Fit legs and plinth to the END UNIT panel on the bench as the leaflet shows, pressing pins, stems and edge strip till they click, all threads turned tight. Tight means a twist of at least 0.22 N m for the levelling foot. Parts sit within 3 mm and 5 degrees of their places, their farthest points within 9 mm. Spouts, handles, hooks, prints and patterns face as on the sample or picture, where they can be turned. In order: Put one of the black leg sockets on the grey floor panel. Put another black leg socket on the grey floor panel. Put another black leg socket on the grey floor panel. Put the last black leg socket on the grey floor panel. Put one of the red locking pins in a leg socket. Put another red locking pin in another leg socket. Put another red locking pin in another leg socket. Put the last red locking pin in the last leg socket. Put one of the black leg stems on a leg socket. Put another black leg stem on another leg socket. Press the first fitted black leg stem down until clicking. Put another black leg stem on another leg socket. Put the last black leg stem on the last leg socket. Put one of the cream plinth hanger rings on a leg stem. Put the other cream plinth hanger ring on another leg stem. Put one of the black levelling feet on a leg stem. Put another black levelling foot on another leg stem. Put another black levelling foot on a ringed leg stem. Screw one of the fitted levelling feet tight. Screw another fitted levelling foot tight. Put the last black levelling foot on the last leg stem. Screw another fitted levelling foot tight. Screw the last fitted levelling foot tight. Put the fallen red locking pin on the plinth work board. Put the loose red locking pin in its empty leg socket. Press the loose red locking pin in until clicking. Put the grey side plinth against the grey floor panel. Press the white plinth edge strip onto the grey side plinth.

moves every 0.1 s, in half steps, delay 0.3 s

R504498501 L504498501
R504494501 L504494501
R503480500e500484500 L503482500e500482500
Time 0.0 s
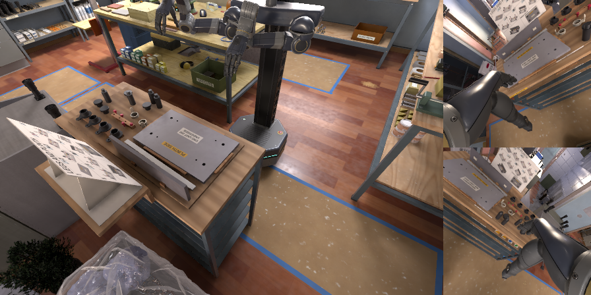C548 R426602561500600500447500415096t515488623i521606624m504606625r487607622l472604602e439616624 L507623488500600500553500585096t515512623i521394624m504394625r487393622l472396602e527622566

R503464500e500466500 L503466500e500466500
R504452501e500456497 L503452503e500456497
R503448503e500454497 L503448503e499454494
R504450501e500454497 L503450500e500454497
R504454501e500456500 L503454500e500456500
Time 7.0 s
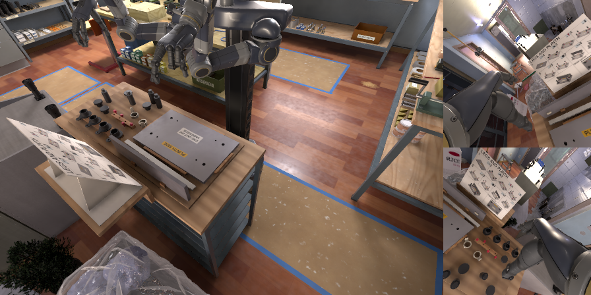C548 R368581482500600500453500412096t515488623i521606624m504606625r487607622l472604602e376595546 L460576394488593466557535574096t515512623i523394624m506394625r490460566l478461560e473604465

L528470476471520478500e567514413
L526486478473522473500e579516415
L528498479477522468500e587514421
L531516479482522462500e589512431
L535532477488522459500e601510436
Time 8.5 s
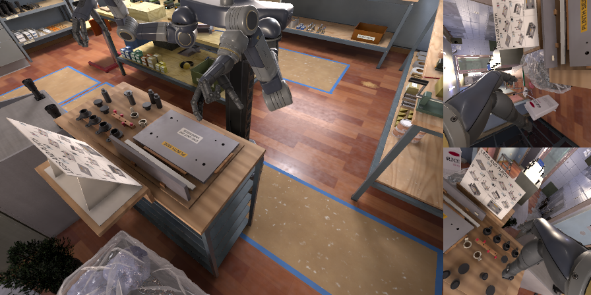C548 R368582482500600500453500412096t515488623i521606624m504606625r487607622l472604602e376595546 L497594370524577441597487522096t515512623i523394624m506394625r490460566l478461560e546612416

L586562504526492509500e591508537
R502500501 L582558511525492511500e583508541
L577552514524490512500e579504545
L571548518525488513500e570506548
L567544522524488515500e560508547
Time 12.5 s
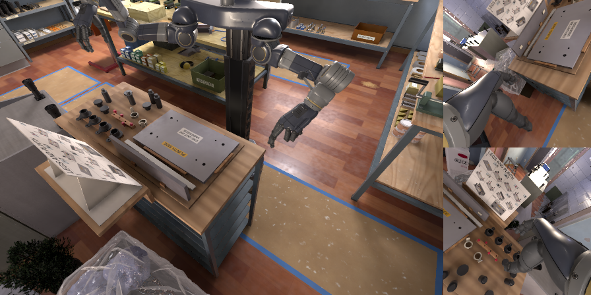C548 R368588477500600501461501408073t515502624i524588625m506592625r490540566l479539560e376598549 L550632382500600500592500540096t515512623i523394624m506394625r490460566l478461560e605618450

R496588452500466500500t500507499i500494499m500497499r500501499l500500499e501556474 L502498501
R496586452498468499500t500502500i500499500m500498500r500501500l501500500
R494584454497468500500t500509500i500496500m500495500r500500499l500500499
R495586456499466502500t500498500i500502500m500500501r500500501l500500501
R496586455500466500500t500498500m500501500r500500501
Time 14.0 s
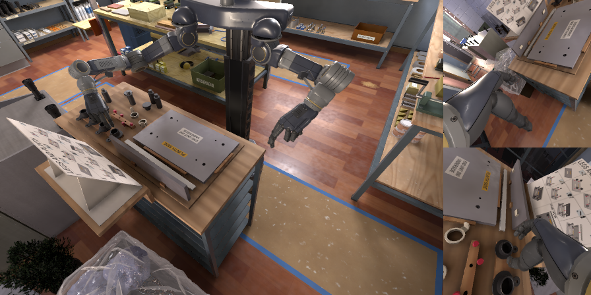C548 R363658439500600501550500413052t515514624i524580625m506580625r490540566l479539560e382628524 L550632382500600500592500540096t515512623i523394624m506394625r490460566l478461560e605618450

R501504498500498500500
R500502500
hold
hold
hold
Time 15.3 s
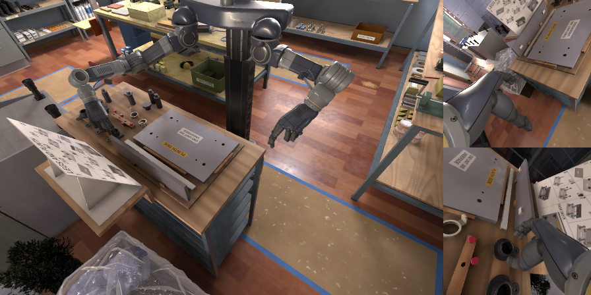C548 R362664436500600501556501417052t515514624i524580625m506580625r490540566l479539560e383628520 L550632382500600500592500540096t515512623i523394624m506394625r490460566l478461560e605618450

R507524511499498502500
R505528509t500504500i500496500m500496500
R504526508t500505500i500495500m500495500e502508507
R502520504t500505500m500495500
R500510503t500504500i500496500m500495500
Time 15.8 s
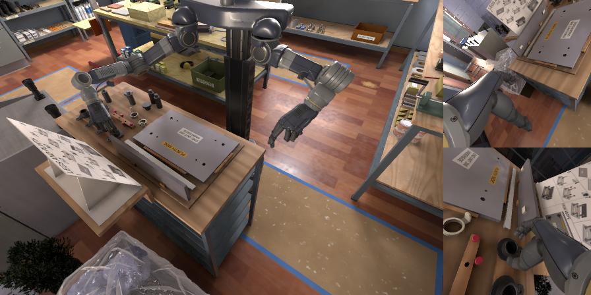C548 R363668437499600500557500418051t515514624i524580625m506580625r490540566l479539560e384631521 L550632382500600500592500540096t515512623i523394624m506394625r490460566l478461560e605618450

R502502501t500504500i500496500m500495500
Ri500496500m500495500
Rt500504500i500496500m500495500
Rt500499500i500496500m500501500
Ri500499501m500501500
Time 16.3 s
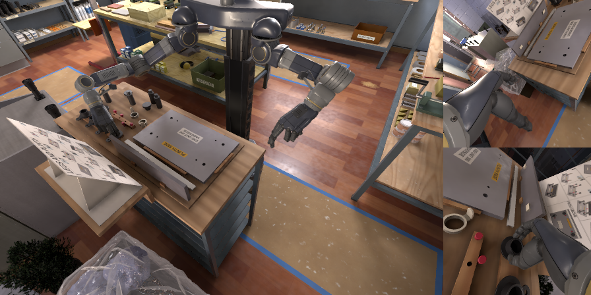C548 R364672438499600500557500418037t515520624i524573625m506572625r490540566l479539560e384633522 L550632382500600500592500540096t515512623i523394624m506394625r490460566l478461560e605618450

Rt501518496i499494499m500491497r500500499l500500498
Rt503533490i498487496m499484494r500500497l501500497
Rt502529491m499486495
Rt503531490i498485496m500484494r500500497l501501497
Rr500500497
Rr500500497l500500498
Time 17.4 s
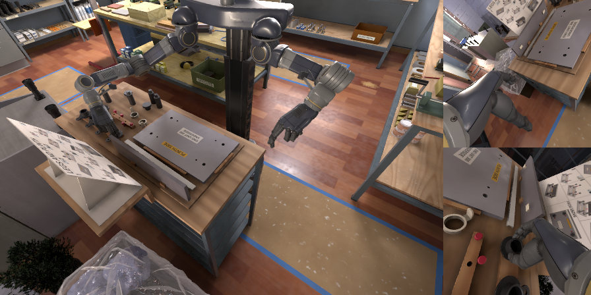C548 R364671438500600500557500418032t516523624i523570625m506570625r490540560l479540554e384633522 L550632382500600500592500540096t515512623i523394624m506394625r490460566l478461560e605618450

R514444496500504500500t502530490r499501499l500501498
R522432492500510500500
R532420490500514500500e490474499
R540414486500516500500r500501499e488466498
R544426485500518500500 L500498503
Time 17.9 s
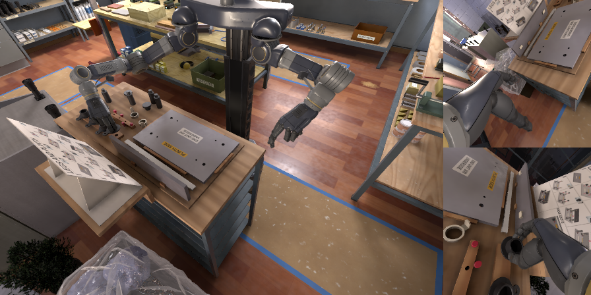C548 R365659437499600500555500416032t516523624i523570625m506570625r490541557l478541552e383629522 L550632382500600500592500540096t515512623i523394624m506394625r490460566l478461560e605618450

R545446483500518500500
R544470482498516499500
R544486482498514499500
R544496482500516500500
R545498483500520500500
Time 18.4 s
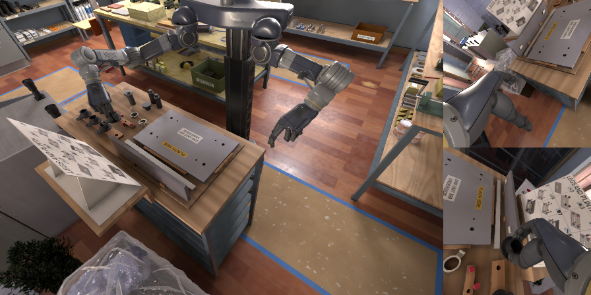C548 R377641432499600500541500409032t516523624i523570625m506570625r490542556l478542551e381623522 L550632382500600500592500540096t515512623i523394624m506394625r490460566l478461560e605618450

R559498476498528499500
R575500469500534500500e505498481
R585502467500536500500t501532489i498484495m500483494r500501499
R586502465498536499500t502536486i498481494m500481493
R588508464498536499500t503540483i498479493m500479491
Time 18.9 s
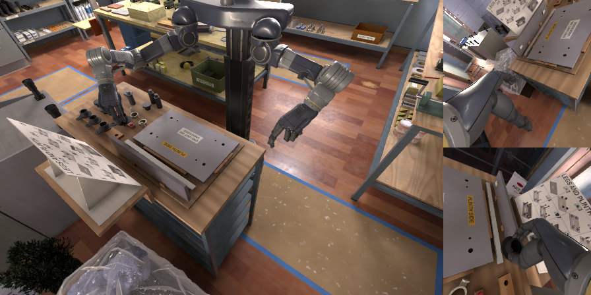C548 R391640425500600500521500402032t516523624i523570625m506570625r490542556l478542551e382625520 L550632382500600500592500540096t515512623i523394624m506394625r490460566l478461560e605618450

R586516465500536500500t504542482i498478493m500477491
R586520465500536500500e528490438
R586524465498536499500e536488431
R585526464498536499500
R585526464500536500500
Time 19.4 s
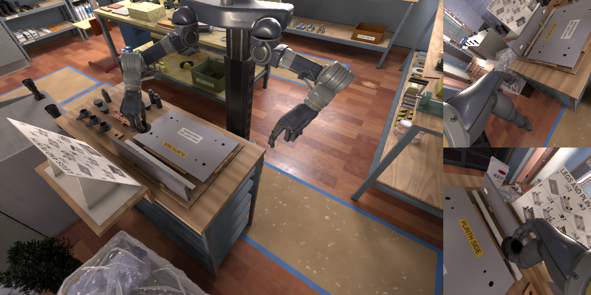C548 R415643415499600500487500401031t514523624i525569625m507571625r490543556l478542551e386624508 L550632382500600500592500540096t515512623i523394624m506394625r490460566l478461560e605618450

R586526465500536500500t507542481i496480493
R588526464498538499500e574490427
R586528465498538499500
R586526465500536500500t506538484i496482493m498479491
R586528465500536500500t506537485i497482494m499480492
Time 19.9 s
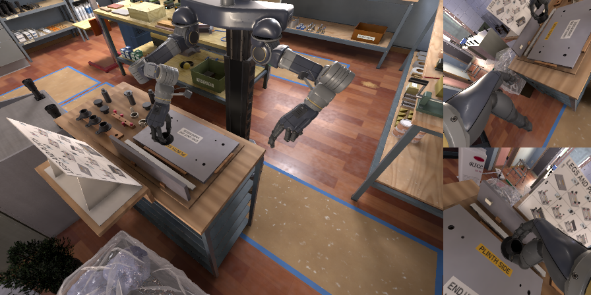C548 R439650404499600500455500411031t513523624i525569625m507571625r490543556l478542551e400622488 L550632382500600500592500540096t515512623i523394624m506394625r490460566l478461560e605618450

R586526465500536500500t504530490i497485496m499484494
R582524467500534500500m500484494
R574522471497530500500t503532488i497483495m500483493e612480469
R552518481497522500500t503536486i498481494m500481492
R532516490498514499500t504540483i498479493m500479491
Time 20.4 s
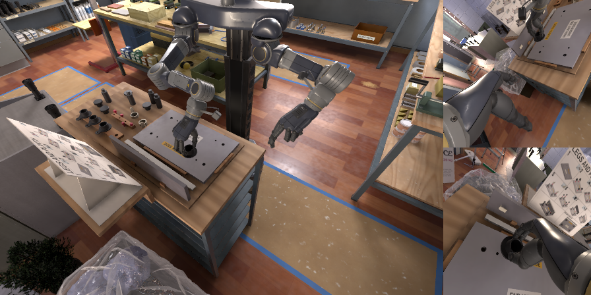C548 R463658394500600501427500432032t516524624i524570625m506570625r490543556l478542551e427620471 L550632382500600500592500540096t515512623i523394624m506394625r490460566l478461560e605618450

R514514496498508499500t503539484
R503512500t502531489i497483495m500483494
R500508503t502530490i497485495m499484494
R500504503
R500502503
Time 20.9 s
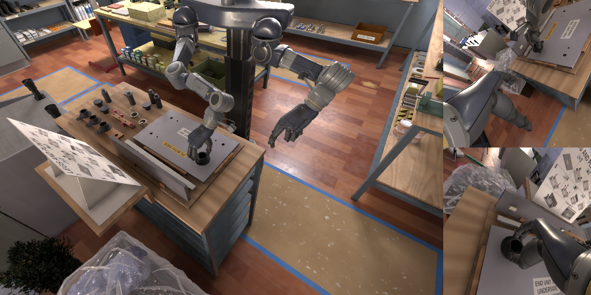C548 R474663389500600500417500444031t516524624i524570625m507570625r490543556l478542551e447617467 L550632382500600500592500540096t515512623i523394624m506394625r490460566l478461560e605618450

hold
hold
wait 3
R496498505
hold
hold
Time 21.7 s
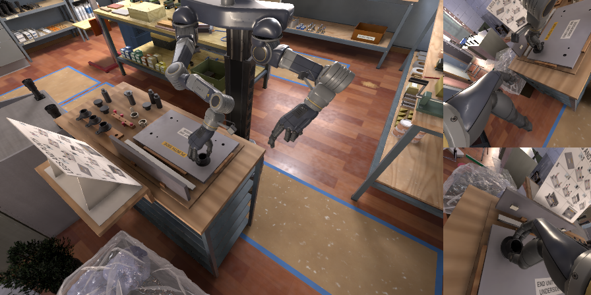C548 R474665389500600499417500444032t516523624i523570625m506570625r490543556l478542551e448618467 L550632382500600500592500540096t515512623i523394624m506394625r490460566l478461560e605618450

hold
R500504503502496501500t501530490
R502510504502494501500
R502514504500494500500
R500516503500494500500
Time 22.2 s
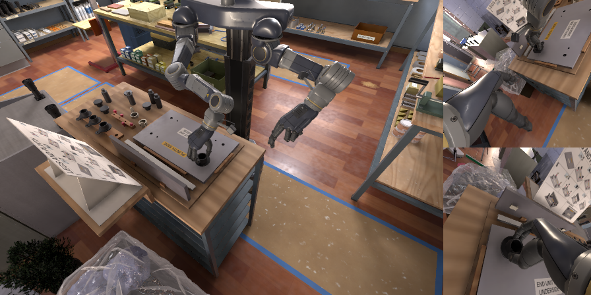C548 R474665389500600500417500444032t516523624i523570625m506570625r490543556l478542551e447618467 L550632382500600500592500540096t515512623i523394624m506394625r490460566l478461560e605618450

R500518503
R500518503
R499516504
R497516503t502535487i498483495m500482493
R497512503t503538484i498481494m500480492
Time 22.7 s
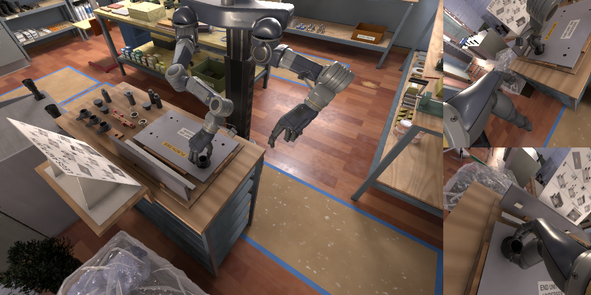C548 R474669389499600500420500440032t515523624i523570625m506570625r490543556l478542551e447621467 L550632382500600500592500540096t515512623i523394624m506394625r490460566l478461560e605618450

Rt503542481i498479493m500478491
hold
hold
R497500503t501522493i498489497m500488496
R497496503t500499500i499500500m500499500
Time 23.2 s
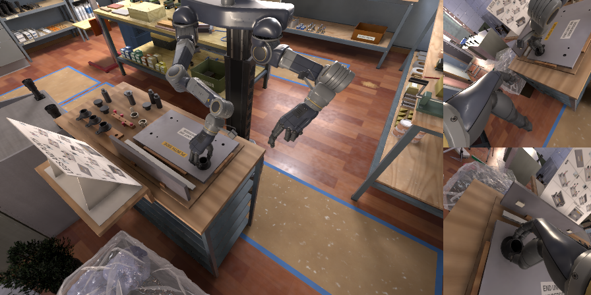C548 R474671389499600500420499440031t515524624i524569625m506570625r490543556l478542551e447622468 L550632382500600500592500540096t515512623i523394624m506394625r490460566l478461560e605618450

Rt500499500i500502500m500501500
Rt500498500i500503500m500503500
Rt500498500i500504500m500504500
R499494504t500493500i500508500m500508500r500499502l500499501
R499484502m500506500r500497503l501497503
R497472503t500496500i500504500m500503500r500498506l501498505
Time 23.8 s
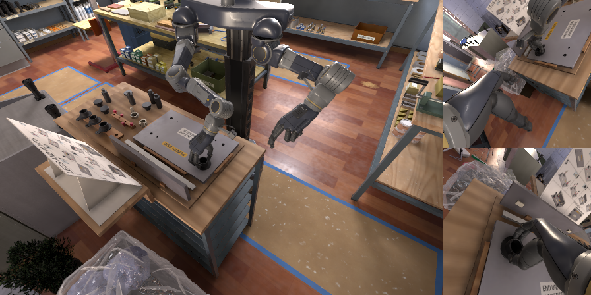C548 R474671389499600500420500440037t515520624i524572625m506572625r490543556l478542551e447622468 L550632382500600500592500540096t515512623i523394624m506394625r490460566l478461560e605618450

R483466512500496500500t500498500m500502500r500499504
R466466519500490500500m500501500l500500502e446496505
R450474526498488499500r500500502l500500502e426502511
R436484533500484500500e415510520
R423490540500478500500r500500502e401516534
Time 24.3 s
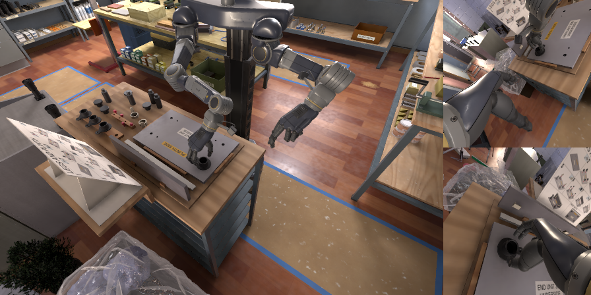C548 R473666390499600500421499439050t515514624i524579625m506579625r490540561l479539555e444620468 L550632382500600500592500540096t515512623i523394624m506394625r490460566l478461560e605618450

R413490545501474498500i499501500r500500502l500500502
R406486547501474498500r500500502
R406486547500474500500r500500502
R406486547500474500500l501500501e413510570
R406488547500474500500r500500501e419504575
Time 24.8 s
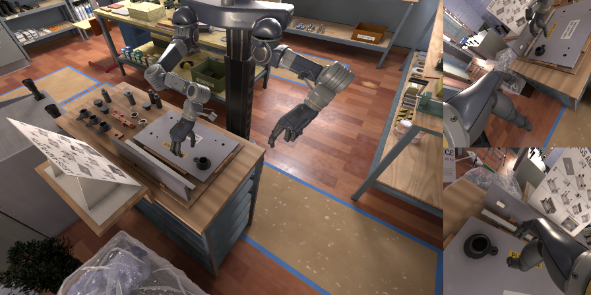C548 R454661398499600500433499426051t515513624i524579625m506580625r490540564l478539558e419623476 L550632382500600500592500540096t515512623i523394624m506394625r490460566l478461560e605618450

R403486547500474500500e428506580
R403486547501474498500e438508584
R403486547501474498500e448508584
R405488545500474500500e456506583
R406488547500474500500e465506583
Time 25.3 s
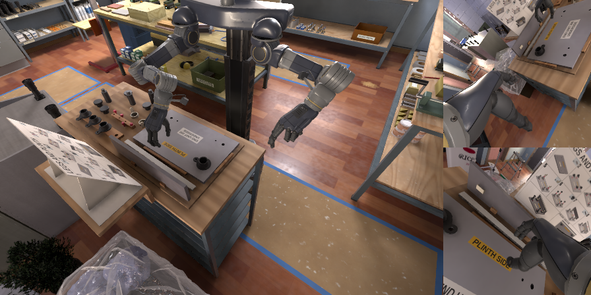C548 R428658411499600499453499412052t515513624i523580625m506580625r490540566l479539559e395627496 L550632382500600500592500540096t515512623i523394624m506394625r490460566l478461560e605618450

R405486548500474500500e473502576
R403486547500474500500e479502571
R405488545500474500500e486500561
R405494545500472500500e489500554
R403498547500472500500
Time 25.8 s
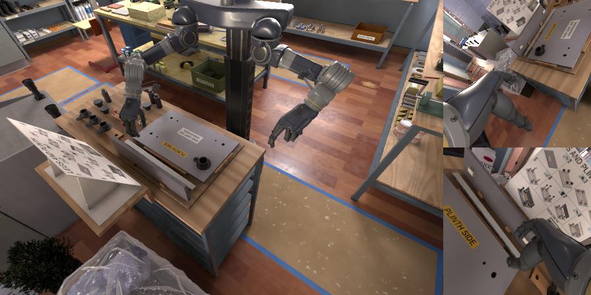C548 R402654423500600500477500403052t515513624i523580625m506580625r490540566l479539559e383629520 L550632382500600500592500540096t515512623i523394624m506394625r490460566l478461560e605618450

R405508548500474503500
R406516547500474503500
R409524547500474500500
R410528545500474500500e498494506
R413530542500474500500e495486496
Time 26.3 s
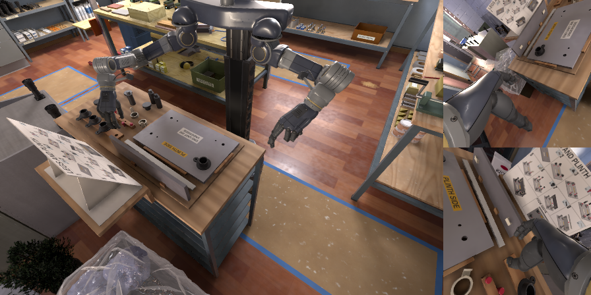C548 R375654435500600500502500400052t515513624i523580625m506580625r490540566l479539559e380629534 L550632382500600500592500540096t515512623i523394624m506394625r490460566l478461560e605618450

R417526540500476503500
R436520533500482503500
R457514524500488500500
R472508515500492500500
R484504510
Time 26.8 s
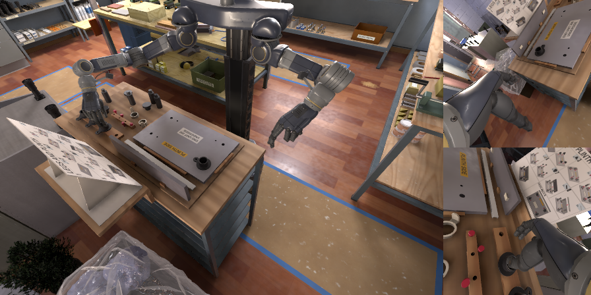C548 R351661447500600500525500403052t515513624i523580625m506580625r490540566l479539559e380628535 L550632382500600500592500540096t515512623i523394624m506394625r490460566l478461560e605618450

R493502505500498503500
R496500505
R497500503500498500500
hold
R502498501
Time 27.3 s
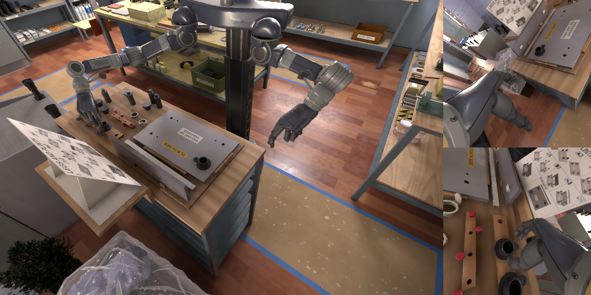C548 R343664451500600500532500405052t515513624i523580625m506580625r490540566l479539559e380626533 L550632382500600500592500540096t515512623i523394624m506394625r490460566l478461560e605618450

hold
hold
hold
R502500501
R503500500
hold
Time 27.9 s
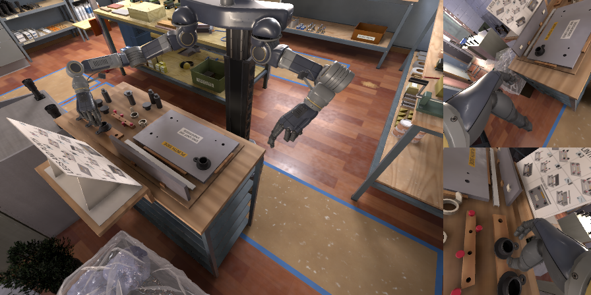C548 R343664451500600500533500406052t515513624i523580625m506580625r490540566l479539559e380626532 L550632382500600500592500540096t515512623i523394624m506394625r490460566l478461560e605618450

hold
hold
R506508502
R510516503
R510524503500502500500
R509528502t500504500i500496500m500496500
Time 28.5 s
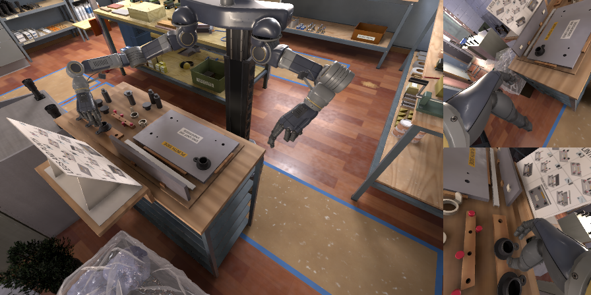C548 R343664450500600500533500406052t515513624i523580625m506580625r490540566l479539559e380626532 L550632382500600500592500540096t515512623i523394624m506394625r490460566l478461560e605618450

R504526501t500505500i500495500m500495500
R502520501t500505500m500495500
R502510501t500504500i500496500m500495500
Rt500504500i500496500m500495500
Rm500495500
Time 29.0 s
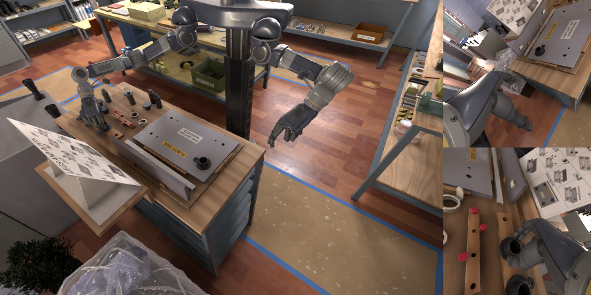C548 R345671451500600500532500405044t515517624i523576625m506576625r490540566l479539559e381630533 L550632382500600500592500540096t515512623i523394624m506394625r490460566l478461560e605618450

Rt500504500i500497500m500495500
Rt500499500i501497501m500501500
Ri501497501m500501500
Ri500496500
hold
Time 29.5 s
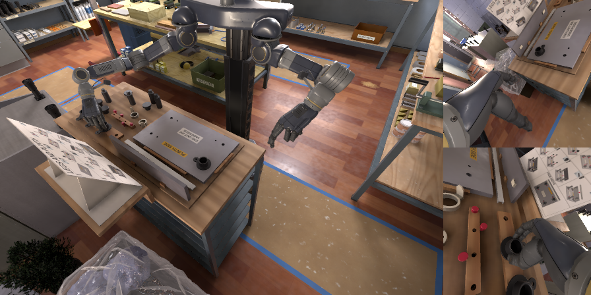C548 R345672451500600500532500405036t515520624i523571625m506571626r490540566l479539559e381631533 L550632382500600500592500540096t515512623i523394624m506394625r490460566l478461560e605618450

Rt501515498i499493499m500493498r500500499l500500499
Rt502524494i499490497m500489496r500500497l500500497
Rl501500497
Rt502525493i498487496m499489496r500500497
R500496503t502531490i497483495m499485494r500500497l501501497
R500486503
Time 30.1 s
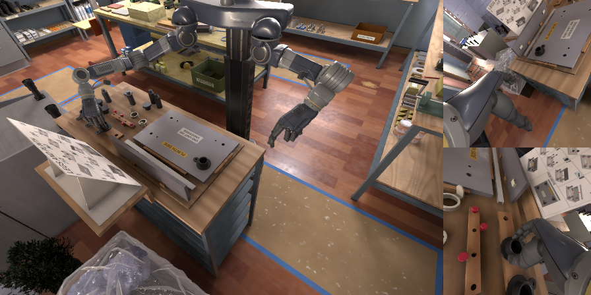C548 R345672451500600500532500405033t515521624i524568626m506570625r490540565l479539558e381631533 L550632382500600500592500540096t515512623i523394624m506394625r490460566l478461560e605618450

R502474501t503532490i498482495m500484495r500500497l500500498
R504462501r500500497l500500498e492478501
R507456501500502500500
R520462498500506500500
R535470495500510500500t503533489m499485494r499501498l500501499
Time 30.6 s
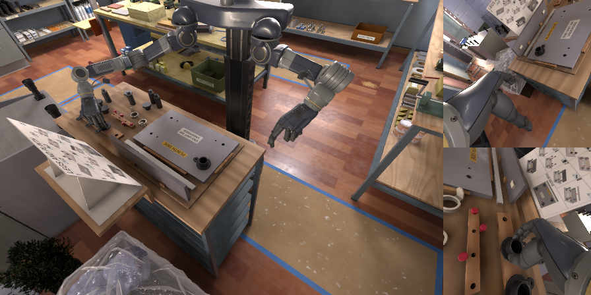C548 R345669451500600500532500405032t515522624i523568625m506569625r490540560l479540554e381630533 L550632382500600500592500540096t515512623i523394624m506394625r490460566l478461560e605618450

R555474491500516500500
R570474485500520500500
R585476482500524500500t504535487m500484493r500501499l500501499e504512524
R592478483500528500500t505539485i497480493m500481492e503510521
R588486482500526497500t505543482i497478492m499479491r500502499e504510508
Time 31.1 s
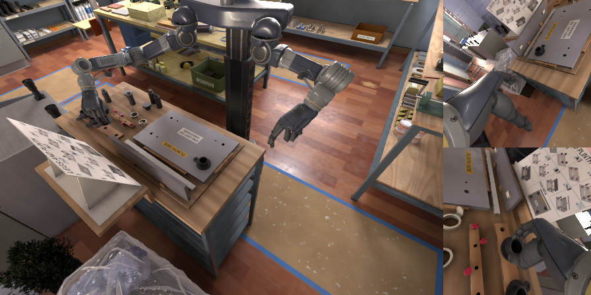C548 R353660449500600500524500403032t515521624i524567625m506569625r490541557l479540552e380629538 L550632382500600500592500540096t515512623i523394624m506394625r490460566l478461560e605618450

R579492483500524497500t505544480i497477491m499478490
R585494482500526500500
R598496480500530500500
R602498478498532499500
R603500479498532499500e503498453
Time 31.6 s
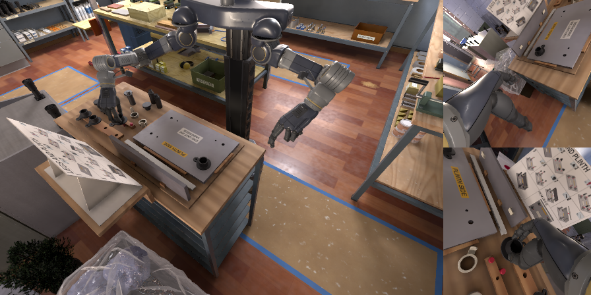C548 R376655444500600500501500400031t515522624i525567625m506569625r490543556l478541551e381632542 L550632382500600500592500540096t515512623i523394624m506394625r490460566l478461560e605618450

R603500479501532498500e502492439
R600502480501530498500t507544481e509494424
R600504480500530500500e518496413
R600506480500532500500e527494402
R602506478500532500500e538494396
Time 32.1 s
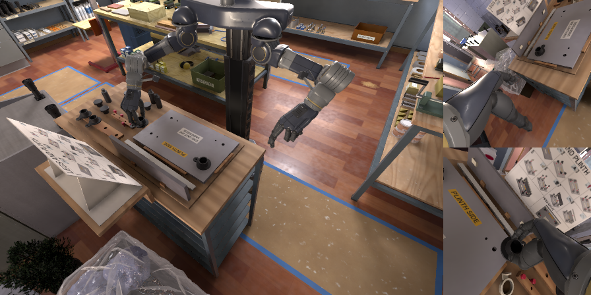C548 R403655438500600500472500404031t514522624i526567625m507569625r490543556l478541551e382633531 L550632382500600500592500540096t515512623i523394624m506394625r490460566l478461560e605618450

R602506478500530500500e552496395
R600506480500530500500e563496396
R602508481498532499500e573496400
R602508481498532499500e583496407
R600506480500530500500e595494415
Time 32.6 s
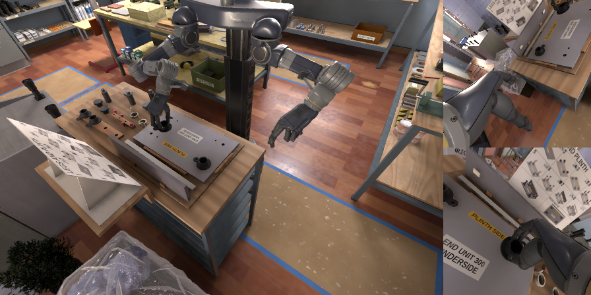C548 R431657431499600500446500416031t515522624i526567625m507569625r490543556l478541551e391631505 L550632382500600500592500540096t515512623i523394624m506394625r490460566l478461560e605618450

R600506480500530500500e600490424
R600508480500530500500e597468430
R602508481498530499500e595446436
R599508481498530499500e599446447
R596512481498528499500e607464462
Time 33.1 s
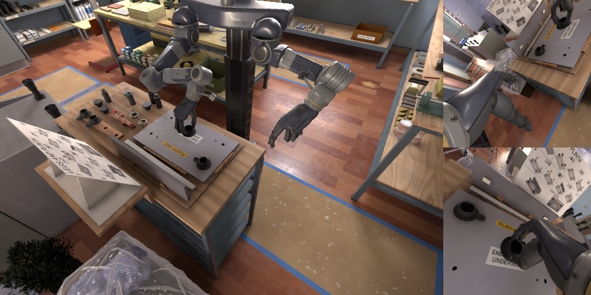C548 R459659425499600500423499436031t515522624i526567625m507569625r490543556l478541551e415630480 L550632382500600500592500540096t515512623i523394624m506394625r490460566l478461560e605618450

R588514482498526499500t507545480e610478475
R567512488500522500500
R548508493500514500500
R527504496498508499500
R514502499498506499500t505542482i495479492m498480491
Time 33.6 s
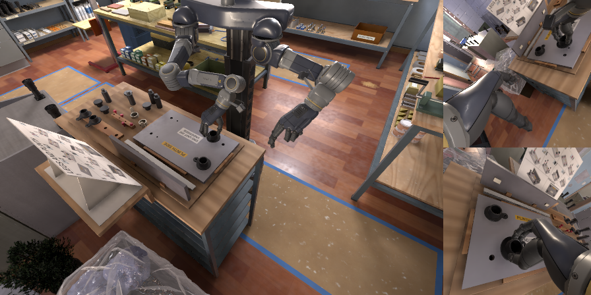C548 R486663419499600500409499459031t516522624i526567625m507569625r490543556l478541551e443619467 L550632382500600500592500540096t515512623i523394624m506394625r490460566l478461560e605618450

R507502501t504535487i496483494m498484493
R504500501t504533489i496483495m499485494
R502500501
hold
hold
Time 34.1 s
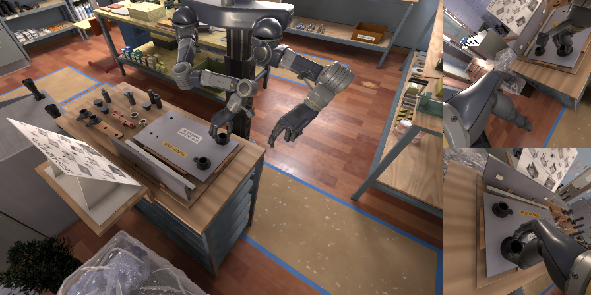C548 R494664417499600500405499468031t517522624i524567625m506569625r490543556l478541551e454618467 L550632382500600500592500540096t515512623i523394624m506394625r490460566l478461560e605618450

Rt501533489i498482494
hold
hold
hold
R497498503
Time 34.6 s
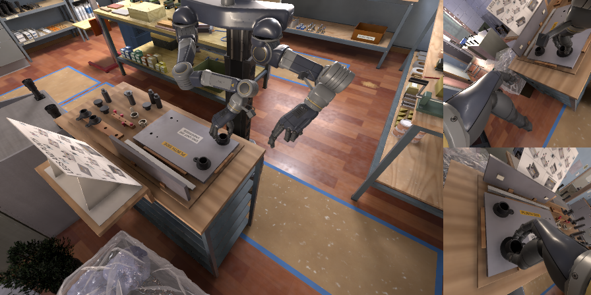C548 R494665417499600500405499467032t518522624i523568626m506568625r490543556l478541551e454618467 L550632382500600500592500540096t515512623i523394624m506394625r490460566l478461560e605618450

hold
Rt500533489
R499498504
hold
R499502504
R499508502500498500500
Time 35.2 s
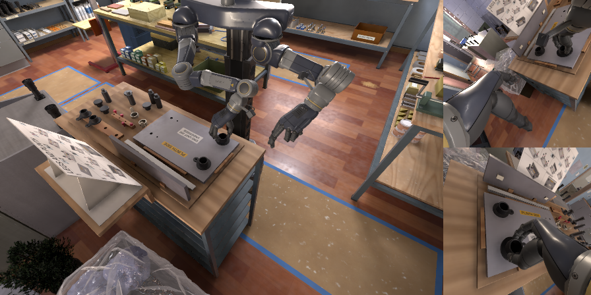C548 R494665417499600500405499467032t517521624i524568625m506569625r490543556l478541551e454618467 L550632382500600500592500540096t515512623i523394624m506394625r490460566l478461560e605618450

R500514500500494500500
R499518502498494499500
R500518503
R500518503
R500518503
